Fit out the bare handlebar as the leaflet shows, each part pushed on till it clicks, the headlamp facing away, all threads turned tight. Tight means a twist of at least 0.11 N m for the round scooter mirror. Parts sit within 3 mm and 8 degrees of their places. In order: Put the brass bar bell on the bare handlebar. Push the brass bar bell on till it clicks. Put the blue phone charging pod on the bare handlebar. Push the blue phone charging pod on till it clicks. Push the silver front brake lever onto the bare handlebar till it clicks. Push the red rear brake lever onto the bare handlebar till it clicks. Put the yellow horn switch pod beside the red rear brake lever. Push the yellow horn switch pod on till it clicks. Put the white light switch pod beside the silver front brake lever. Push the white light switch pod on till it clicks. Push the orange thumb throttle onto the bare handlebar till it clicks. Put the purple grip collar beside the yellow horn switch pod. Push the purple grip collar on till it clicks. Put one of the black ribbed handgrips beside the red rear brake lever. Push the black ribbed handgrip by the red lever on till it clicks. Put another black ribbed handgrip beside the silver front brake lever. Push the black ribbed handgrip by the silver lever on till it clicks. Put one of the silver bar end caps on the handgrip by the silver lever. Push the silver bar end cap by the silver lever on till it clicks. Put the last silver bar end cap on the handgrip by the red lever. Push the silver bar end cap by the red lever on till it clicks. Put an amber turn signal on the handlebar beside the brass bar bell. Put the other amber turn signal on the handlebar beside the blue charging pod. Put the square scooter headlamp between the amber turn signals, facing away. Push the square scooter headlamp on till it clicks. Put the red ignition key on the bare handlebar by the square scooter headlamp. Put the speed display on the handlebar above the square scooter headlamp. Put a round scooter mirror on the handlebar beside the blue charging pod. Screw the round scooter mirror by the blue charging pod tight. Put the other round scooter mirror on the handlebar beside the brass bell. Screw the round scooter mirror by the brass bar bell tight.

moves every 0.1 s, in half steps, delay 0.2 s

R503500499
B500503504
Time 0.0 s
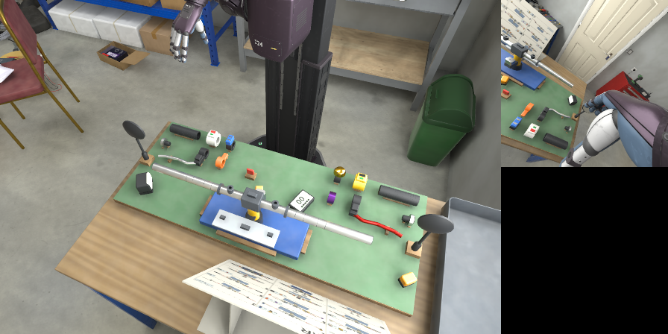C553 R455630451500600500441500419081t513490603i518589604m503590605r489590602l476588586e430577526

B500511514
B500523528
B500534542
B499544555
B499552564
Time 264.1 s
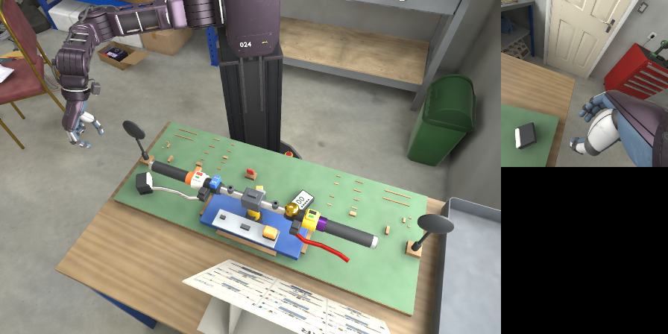C553 R384661399527596501433519428035t513516604i520563605m505563605r491534555l482532550e380626483

hold
hold
hold
hold
R507500499t500498500i500501500m500502500
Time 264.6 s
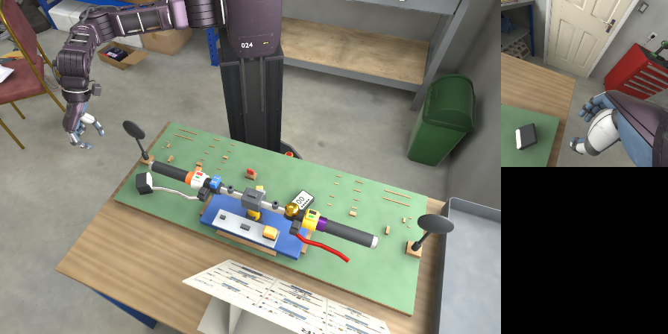C553 R384661399527596501433519428035t513516604i520563605m505563605r491534555l482532550e381626482

R525502499502494501500i500502500
R548506496502486501500
R581510492503472504500
R607514489504460506500
R628518487506446507500
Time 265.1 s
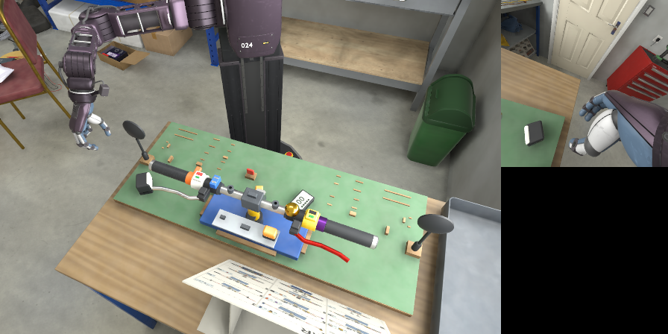C553 R390662399526597503437519424038t513514604i520565605m505565605r491534555l482532550e381626482

R632516487506436507500
R631516489505430509500
R621514491504430511500
R616512493502430510500e524478440
R610510492499432511500
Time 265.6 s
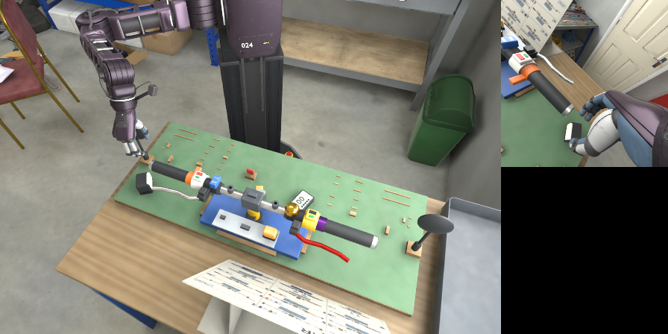C553 R421667396512598518481520404038t513514604i520565605m505565605r491534555l482532550e383622471

R607510493499430511500
R606514495499432511500
R605516494498432510500
R601518492496432509500
R600522490494430508500
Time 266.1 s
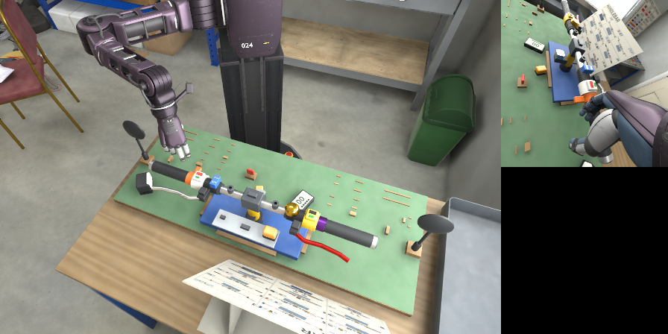C553 R450670394489598518543521412038t513514604i520565605m505565605r491534555l482532550e394617450

R601526488492430507500e558496434
R601532483492432507500
R603538483492430507500
R605544479490430506500
R607548475489432504500
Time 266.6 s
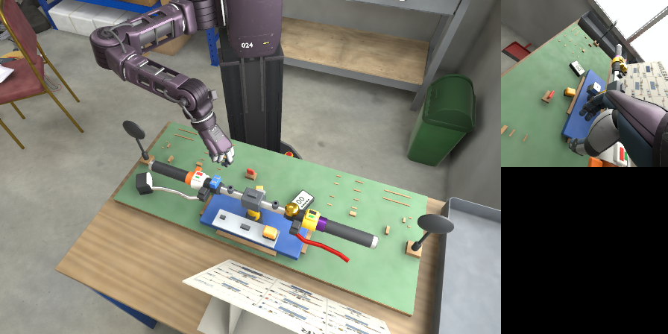C553 R475678390475597501584522451038t513514604i520565605m505565605r491534555l482532550e409617433

R603554474490438502500
R596558475490446502500e585536456
R571552481491460500500e567530470
R546542486494474499500
R520524494
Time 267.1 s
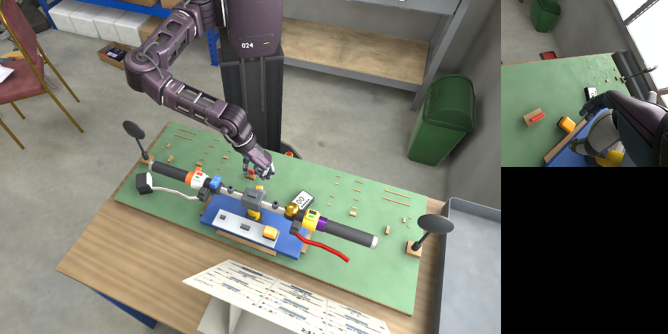C553 R499691383477596481597523496038t513514604i520565605m505565605r491534555l482532550e430625421

R507508499
hold
hold
hold
hold
hold
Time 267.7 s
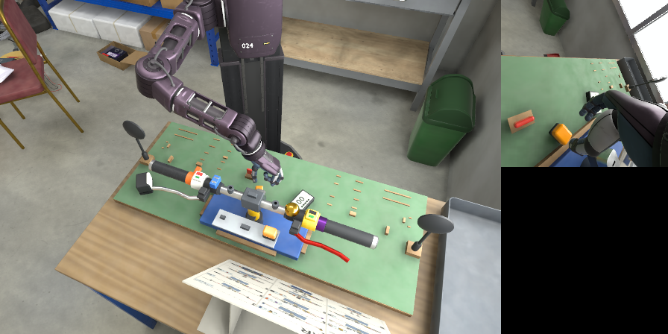C553 R501694382478595479598522500038t513514604i520565605m505565605r491534555l482532550e433628420

hold
R501500503
hold
R501500503500498500500
R501498503
hold
R496506503499502502500
R488522503499504502500
R483536503500504500500
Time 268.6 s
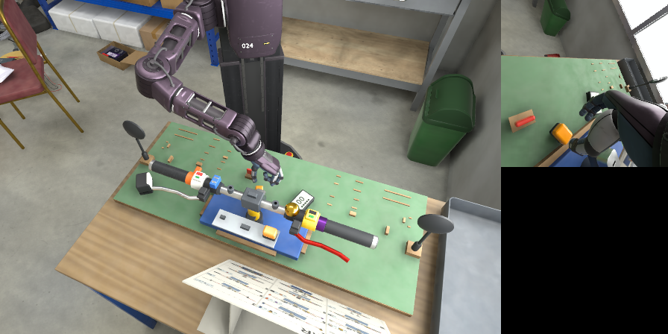C553 R501695382478595479597522500038t513514604i520565605m505565605r491534555l482532550e433628420

R486542502
R491540500
R496536498
R500526500
R502514501
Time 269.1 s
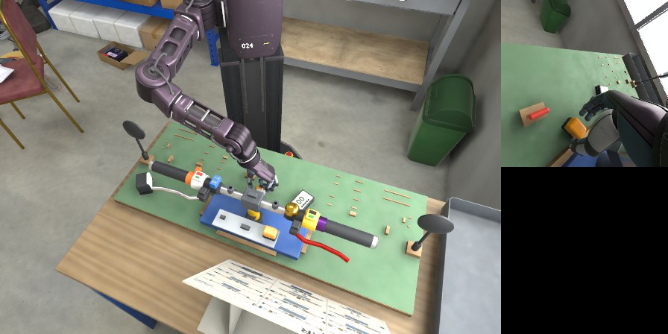C553 R498704382478595480597522499038t513514604i520565605m505565605r491534555l482532550e431632421

hold
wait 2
R501500503t500505500i500495500m500495500
R501502503
Rt500505500m500495500
Rt500504500i500496500m500495500
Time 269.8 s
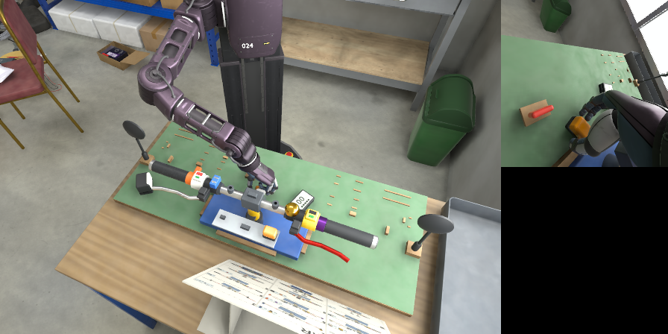C553 R498706382478595479597522499037t513515604i520564605m505564605r491534555l482532550e432635421

Rt500504500i500496500m500495500
Rt500504500i500496500m500495500
Rt500504500i500496500m500495500
Rt500501500i500499500m500499500
Rt501511497i499496499m500496498r500500499l500501499
